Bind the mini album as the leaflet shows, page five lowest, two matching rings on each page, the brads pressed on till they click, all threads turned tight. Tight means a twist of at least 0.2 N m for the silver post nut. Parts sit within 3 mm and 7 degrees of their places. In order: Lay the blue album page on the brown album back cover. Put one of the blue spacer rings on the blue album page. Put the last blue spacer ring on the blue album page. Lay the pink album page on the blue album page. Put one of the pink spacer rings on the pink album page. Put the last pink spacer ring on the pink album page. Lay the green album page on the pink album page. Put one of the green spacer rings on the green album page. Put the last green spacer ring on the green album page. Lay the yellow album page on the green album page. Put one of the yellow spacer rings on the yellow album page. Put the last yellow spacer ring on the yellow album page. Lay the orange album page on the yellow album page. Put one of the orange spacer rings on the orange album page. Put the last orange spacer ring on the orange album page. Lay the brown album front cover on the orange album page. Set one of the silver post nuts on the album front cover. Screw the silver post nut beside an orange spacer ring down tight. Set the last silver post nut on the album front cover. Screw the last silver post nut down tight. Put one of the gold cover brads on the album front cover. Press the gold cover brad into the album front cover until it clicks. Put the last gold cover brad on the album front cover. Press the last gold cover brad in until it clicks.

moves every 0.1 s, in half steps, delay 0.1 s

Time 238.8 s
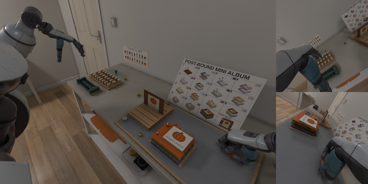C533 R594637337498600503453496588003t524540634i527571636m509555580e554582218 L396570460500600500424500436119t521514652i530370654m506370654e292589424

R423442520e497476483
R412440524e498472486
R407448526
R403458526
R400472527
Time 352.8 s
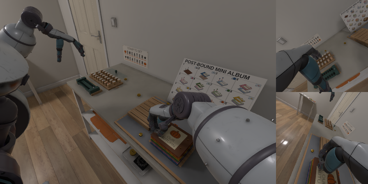C533 R520621356498600502454497589015t522540653i534578654m508573654e554553223 L396570460500600500424500436119t521514652i530370654m506370654e292589424

R500498500500492500500m500501500
R500496500500492500500t500499500i500501500
R500492500500468500500t500499500i500501500m500501500e506504520
R500490500500440500500t500497500i500503500m500503500e512510545
R501494503500418500500t500493500i500507500m500509500e518518572
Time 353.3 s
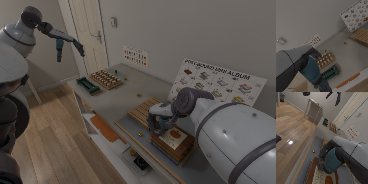C533 R520620356498600502438497578019t522538653i534580654m508575654e555555225 L396569459500600500424500436119t521514652i530370654m506370654e292589425

R502500505498406499500m500510501
R500502504498400499500i500503500e518518605
R498500504498398499500
R499498502498398499500m501501500e507504615
R499502502496400498500e502500613
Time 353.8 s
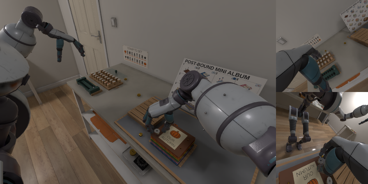C533 R520619357497600501400497495033t522531653i534585654m509585654e560560252 L396570460500600500424500436119t521514652i530370654m506370654e292589425

R498502504496400498500e496496610
R498506504496402498500e492494600
R499504502496430498500
hold
hold
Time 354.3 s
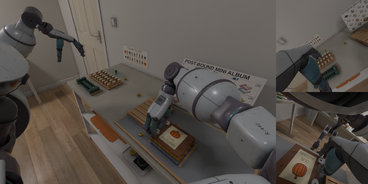C533 R519620357497600498425497434034t522531653i534585654m509585654e559559272 L396570460500600500424500436119t521514652i530370654m506370654e292589424

hold
R500506500t500501500i500499500m500499500
R499510502t500505500i500496500m500496500
R499508502500498500500i500495500m500495500
Rt500505500i500495500m500495500
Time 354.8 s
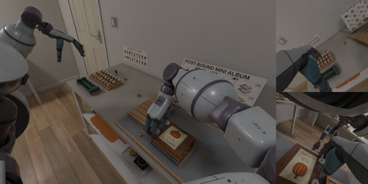C533 R519621357498600498425497434027t522535653i534582655m509582654e559560273 L396570460500600500424500436119t521514652i530370654m506370654e292589424

R500500500t500504500i500495500m500495500
Rt500504500i500495500m500495500
Rt500504500i500495500m500495500
Rt499500500i500498500m499500500
Rt500508498i499497499m499496498
Rt501517494i498493497m499492496
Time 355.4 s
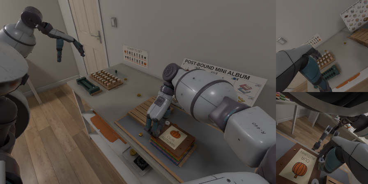C533 R519621357498600498425497434018t522539654i534577655m509577655e559560273 L396570460500600500424500436119t521514652i530370654m506370654e292589424

Ri498492497
Rt501515495
R500500500500508500500i499491498
R501500498500550500500e505498454
R502500496500594500500m500494498
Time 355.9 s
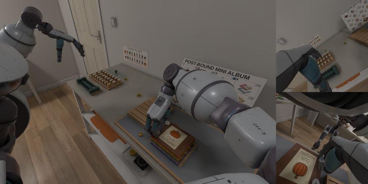C533 R519621357498600498417497445014t521541652i534576655m508575653e559560269 L396570460500600500424500436119t521514652i530370654m506370654e292589424

R502500495502618501500t502515496i498491497m500494498e506500380
R502500495502622501500t503518495i498490497m500493498
R500498496502620501500t504520494m500491497e492490362
R500500496502616501500t504521493i497489496
R500500496504604502500e481482386
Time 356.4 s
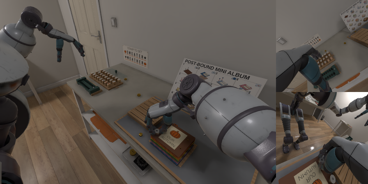C533 R520621357498600499407499536013t520542653i535576655m509575654e559559245 L396570460500600500424500436119t521514652i530370654m506370654e292589424

R499498497504590502500
R499498497504582500500
R496498498504574500500e480470443
R496498498502566501500
R496498498502562501500
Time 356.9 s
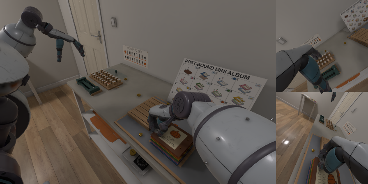C533 R520622356499600501462498593014t520542653i534576654m509575654e554551222 L396570460500600500424500436119t521514652i530370654m506370654e292589425

R496500498503560499500
R496500498501560498500
R496500498500562500500
R496500500500564500500
R496498500501564498500
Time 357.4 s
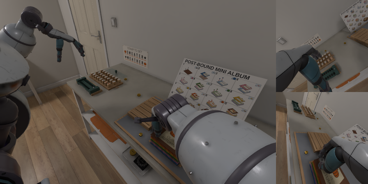C533 R519622356499600502517498599014t520542653i534576654m509575654e553548221 L396570460500600500424500436119t521514652i530370654m506370654e292589425

R497500501499570497500
R497500501498578499500t505520493i498488496e514478572
R497500503500586500500
R497500503499594497500e512464624
R497500503499602497500
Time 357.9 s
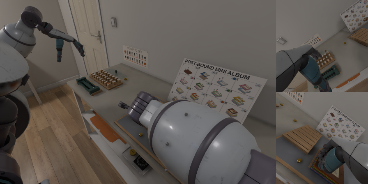C533 R519622356500600503578498563013t521542653i534576654m509575654e556544240 L396570459500600500424500436119t521514652i530370654m506370654e292589425

R498500505496608498500e499468662
R498500505496614498500e492476663
R498500505496618498500e482474652
R499502506496620498500e465448636
R500500504495592498500e464448598
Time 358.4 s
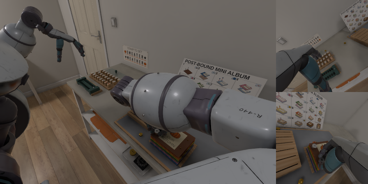C533 R518622357501600501594499467013t521541653i534575654m509575654e553536276 L396570460500600500424500436119t521514652i530370654m506370654e292589425

R499498502495546498500
hold
hold
Rt504517495i498490497m500493497
R499500502500494500500t502508498i499495499m500497499
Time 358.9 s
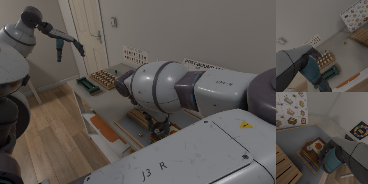C533 R518622357502600499586497449013t521541653i534576654m509575654e551532282 L396570460500600500424500436119t521514652i530370654m506370654e292589425

R500498500500490500500t499500500i500499500m499500500
R500496500500492500500t500499500i500500499m500501500
R500494500500490500500i500500499
R500490500500456500500t500500499i500501500m501501500
R501488498502416501500t500499499i499501500m500501499e509488421
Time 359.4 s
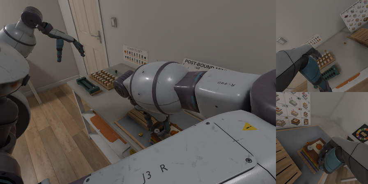C533 R518621357502600499591497458018t521539653i535578654m509577655e551532281 L396570460500600500424500436119t521514652i530370654m506370654e292589425

R500490496502390501500t500495500i499505500m500505499e516498382
R501496494502382501500t500492500i499507500m500508499e518516354
R501500494502386501500t500493501m500507501e514532344
R502500496504394502500e505538344
R502500496504402502500
